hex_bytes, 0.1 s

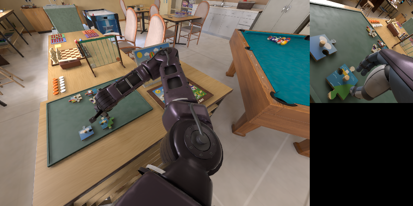R -256 444 306, 1 100 1, -81 0 59, 31, tips 12 18 105, 20 61 105, 5 61 106, -8 34 55, -18 33 50. Base. Head -60 48. Camera 509, 0 74 67, 100 0 0

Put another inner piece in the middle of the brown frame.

8118128037F58087EF9D6800800800800800800800800800800800800800800800800800800800800
